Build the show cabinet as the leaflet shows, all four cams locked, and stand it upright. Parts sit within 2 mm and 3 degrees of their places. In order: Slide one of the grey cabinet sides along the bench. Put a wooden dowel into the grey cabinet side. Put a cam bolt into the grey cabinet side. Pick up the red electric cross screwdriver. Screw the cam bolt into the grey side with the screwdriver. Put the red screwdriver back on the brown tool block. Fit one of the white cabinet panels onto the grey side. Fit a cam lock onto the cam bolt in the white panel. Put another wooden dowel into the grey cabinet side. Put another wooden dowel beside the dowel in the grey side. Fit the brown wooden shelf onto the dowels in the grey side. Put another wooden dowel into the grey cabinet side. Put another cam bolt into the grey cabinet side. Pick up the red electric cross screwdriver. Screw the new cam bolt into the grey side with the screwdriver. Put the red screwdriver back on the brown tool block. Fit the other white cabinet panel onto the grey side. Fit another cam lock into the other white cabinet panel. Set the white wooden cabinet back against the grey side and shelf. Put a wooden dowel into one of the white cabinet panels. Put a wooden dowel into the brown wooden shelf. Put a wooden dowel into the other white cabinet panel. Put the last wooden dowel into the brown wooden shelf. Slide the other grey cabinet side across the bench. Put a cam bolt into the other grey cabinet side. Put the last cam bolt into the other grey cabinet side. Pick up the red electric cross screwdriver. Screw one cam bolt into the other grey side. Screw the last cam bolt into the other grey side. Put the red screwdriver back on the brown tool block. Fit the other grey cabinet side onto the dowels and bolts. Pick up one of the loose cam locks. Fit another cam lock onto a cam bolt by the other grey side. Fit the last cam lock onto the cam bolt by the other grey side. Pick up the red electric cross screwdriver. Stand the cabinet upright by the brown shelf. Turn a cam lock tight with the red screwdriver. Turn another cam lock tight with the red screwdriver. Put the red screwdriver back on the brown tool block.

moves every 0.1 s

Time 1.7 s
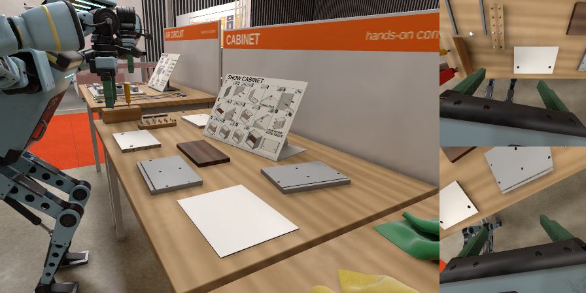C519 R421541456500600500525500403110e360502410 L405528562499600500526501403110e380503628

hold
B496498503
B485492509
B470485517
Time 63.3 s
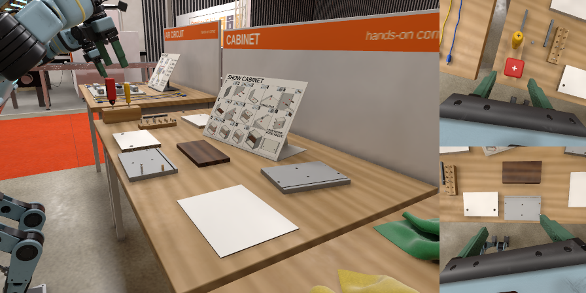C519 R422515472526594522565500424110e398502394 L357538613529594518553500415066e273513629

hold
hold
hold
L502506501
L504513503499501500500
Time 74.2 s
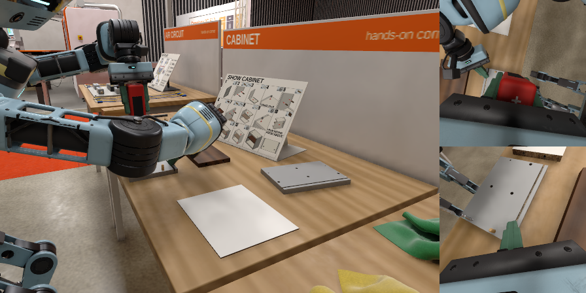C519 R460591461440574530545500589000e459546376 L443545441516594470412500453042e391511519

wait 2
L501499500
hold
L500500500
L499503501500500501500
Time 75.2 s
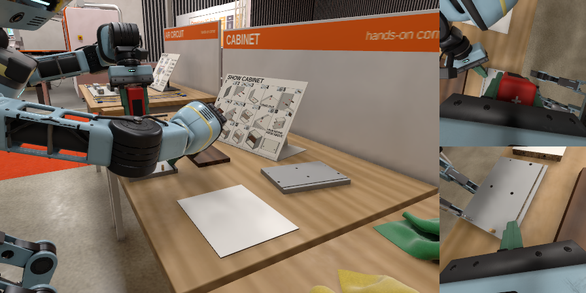C519 R460591461440574530545500589000e459546376 L443547441516594470412499453042e391513519

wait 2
L500503500499500500500
L500507500
L501509501
L501511501
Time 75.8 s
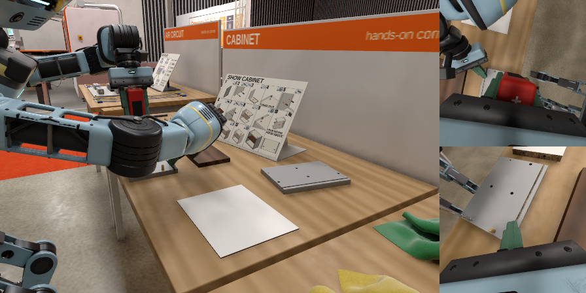C519 R460591462440574530545500589000e459546376 L442548441516594469412499453042e390514520

L501515501
L501516500
L501517500
L501517500
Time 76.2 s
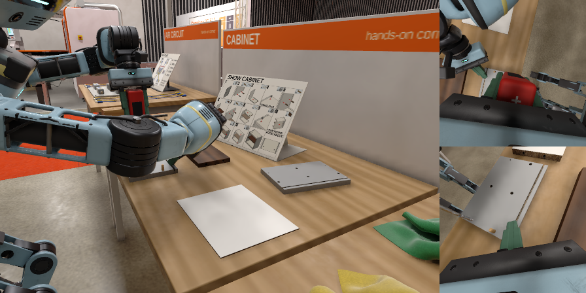C519 R460591462440574530545500589000e459546376 L442549441517593469412500452042e390514520

hold
L501517500
L501517500
L502517500
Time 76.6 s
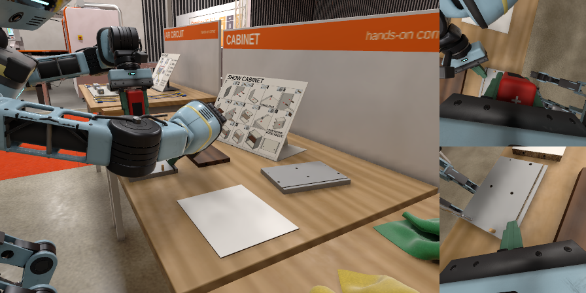C519 R460591462440574530545500589000e459546376 L442549441517594469412500452042e390515520

L502517499
L501517499
L501517499
hold
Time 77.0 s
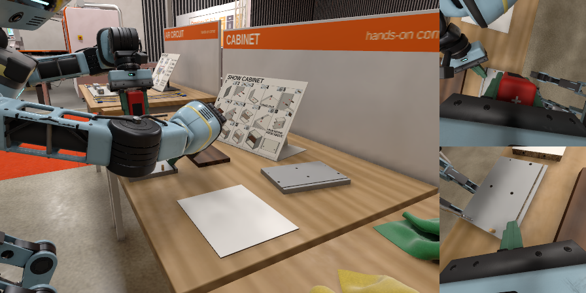C519 R460591462440574530545500589000e459546376 L442550441517594469412500452042e390515520

L502517500
hold
L501517500
hold
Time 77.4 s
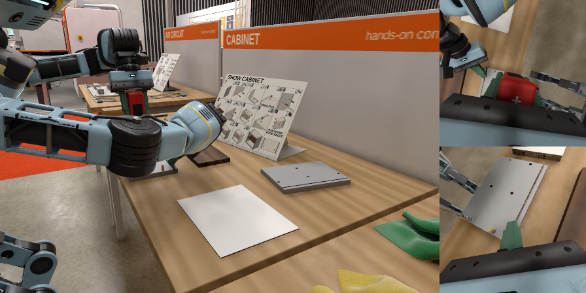C519 R460591462440574530545500589000e459546376 L442550441516594469413499452042e390515520

L501517499
hold
hold
hold
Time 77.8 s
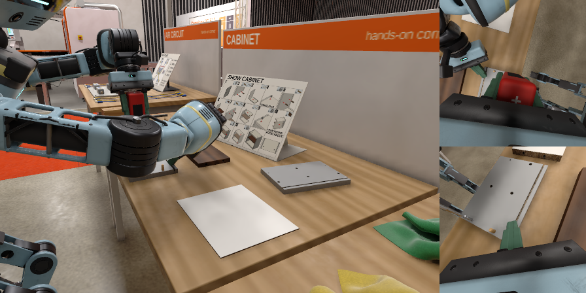C519 R460591462440574530545500589000e459546376 L442551441517594469413499450042e390515520

L501517499
hold
hold
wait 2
L501512499
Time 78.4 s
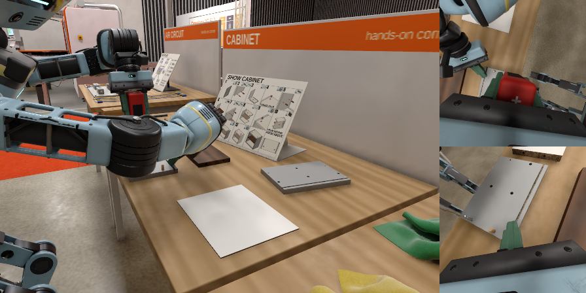C519 R460591462440574530545500589000e459546376 L442551441517594469413499450042e390515520

L501505499
L501494499
L501483500
L500478500
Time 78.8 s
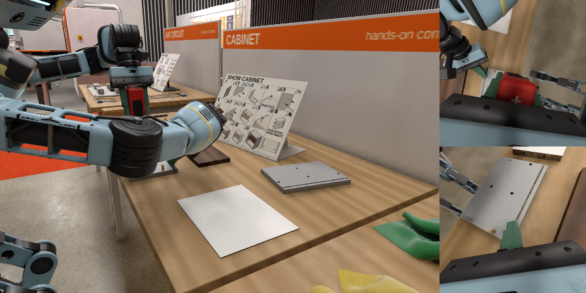C519 R460591462440574530545500589000e459546376 L443546441516594469412499453042e391514519

L500483500
L500491500
Le498494501
hold
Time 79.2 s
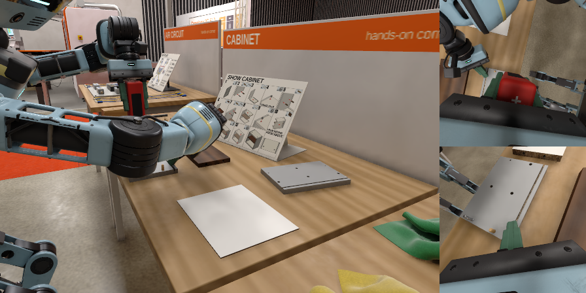C519 R460591462440574530545500589000e459546376 L442543441516594469412499453042e391511519

hold
R500501500
R500495500
R501483499500501500500
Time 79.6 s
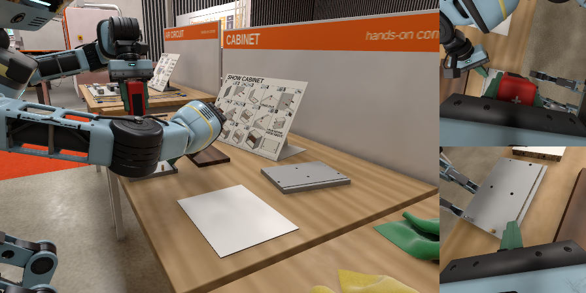C519 R460589462440574530545501589000e459545376 L443543441516594469412499453042e390511519

R503471497501504500500
R508465489502512500500
R515464481504520500500e502486454
R522464474505528500500
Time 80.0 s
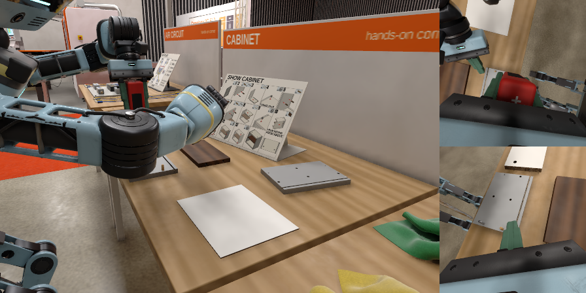C519 R465575456448573545563497577000e460540365 L443543441516594469412499453042e390511519

R525464470506532500500
R526463467506534500500
R527463467506534501500
R528463466507534501500e480483447
